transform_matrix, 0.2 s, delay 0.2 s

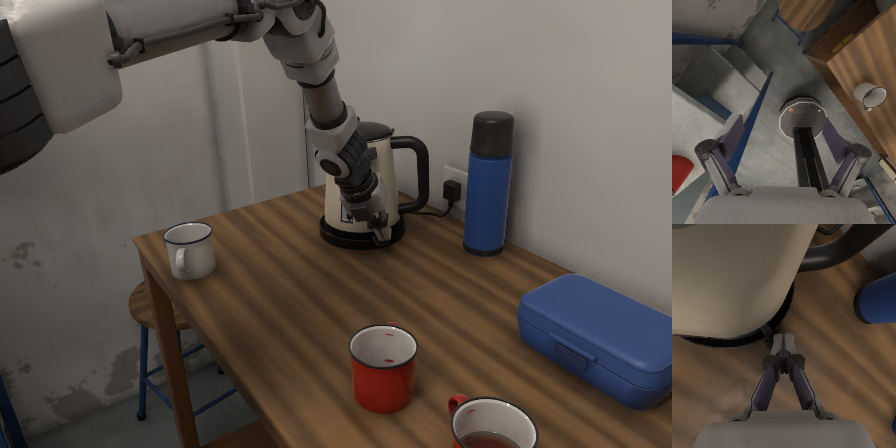R 704 -461 48, 42 -26 -87, -9 -96 25, 0. L 680 247 377, 0 0 -100, 0 -100 0, 96. Camera -247 -580 528, 88 19 -43, 20 -98 -4
right matrix: 0.901 -0.091 0.425 0.704 0.027 -0.964 -0.263 -0.461 0.434 0.249 -0.866 0.048; gripper: 0.000
left matrix: 1.000 -0.001 0.000 0.680 -0.001 -1.000 -0.001 0.247 0.000 0.001 -1.000 0.377; gripper: 0.096

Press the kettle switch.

right matrix: 0.901 -0.090 0.423 0.691 0.026 -0.965 -0.262 -0.453 0.432 0.247 -0.867 0.120; gripper: 0.038
